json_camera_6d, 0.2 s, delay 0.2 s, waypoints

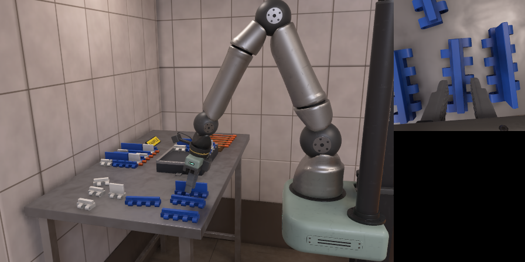R -21 184 1101, -22 92 32, 32 -24 92, 28. Base. Camera 507, -2 -97 -24
{"arm": {"position": [-0.021, 0.184, 1.101], "rotation": [-0.921, -0.304, 0.245, 0.322, -0.236, 0.917], "gripper": 0.028}, "base": [0.000, 0.000, 0.000]}

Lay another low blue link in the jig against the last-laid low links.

{"arm": {"position": [-0.022, 0.187, 1.100], "rotation": [-0.921, -0.303, 0.244, 0.321, -0.234, 0.918], "gripper": 0.028}, "base": [0.000, 0.000, 0.000]}
